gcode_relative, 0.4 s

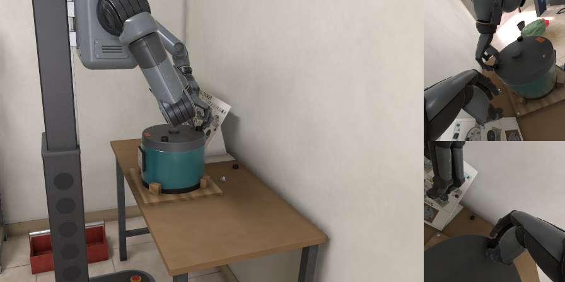R 398 77 237, 0 0 -100, 99 -12 0, 27, tips 16 25 123, 25 68 124, 6 69 125, -13 41 60. L 409 250 272, 0 0 -100, -17 99 0, 29, tips 17 -24 123, 26 -70 125, 6 -69 124, -13 -40 67. Base. Camera -116 -1300 682, 36 87 -33, 93 -37 5

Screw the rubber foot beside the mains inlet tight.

T1 G91 G1 X-2.5 Y-1.0 Z0.0 A0.0 B0.0 C44.7 S27.4
T1 M100 (index) 0.1 -0.1 1.0
T1 M100 (ring) 0.2 -0.3 3.3
T2 G91 G1 X0.0 Y0.0 Z0.0 A0.0 B0.0 C0.0 S29.2
